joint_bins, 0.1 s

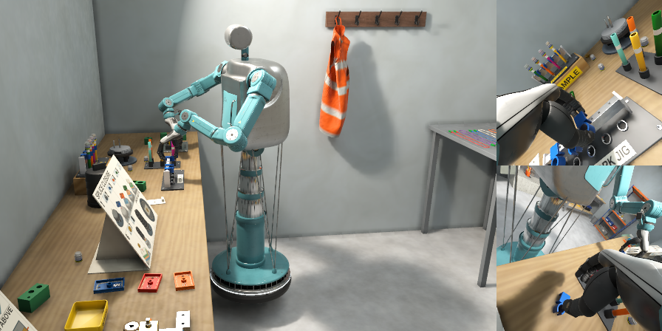R joints 30 66 -48 104 101 -66 -78, 331 -283 948, 0 1 -100, -14 99 1, 50, tips 15 14 124, 21 79 125, 4 79 125. L joints 37 22 -55 108 17 -81 44, 456 60 972, 0 0 -100, -96 27 0, 35, tips 15 -20 124, 21 -71 126, 4 -70 126. Torso joints 432. Base. Camera 937 2237 1639, -36 -88 -31, -92 38 0

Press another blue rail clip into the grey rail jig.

126 124 127 122 127 128 121 131 128 128 128 128 128 128 128 128 128 128 128 128 128 128 128 128 53 128 128 128 128 128 128 128 128 128 128 128 128 128
